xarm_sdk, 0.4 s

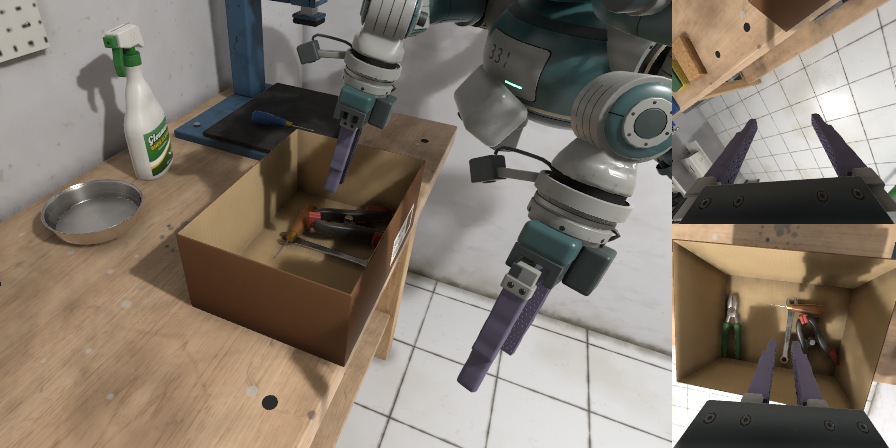R 423 37 1025, 22 -4 -97, -67 -73 -12, 21. L 396 359 1023, 31 13 -94, -86 -38 -34, 80. Camera 638 529 1368, -32 -72 -62, -93 37 5
right.set_servo_cartesian([423.0, 37.5, 1024.7, -172.8, -10.9, -43.7])
right.set_gripper_position(226)
left.set_servo_cartesian([396.0, 358.6, 1023.2, -160.1, -0.1, -66.4])
left.set_gripper_position(850)

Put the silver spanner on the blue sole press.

right.set_servo_cartesian([402.4, 61.1, 966.6, -177.7, -11.8, -44.8])
left.set_servo_cartesian([396.0, 358.7, 1023.3, -160.2, -0.2, -66.4])
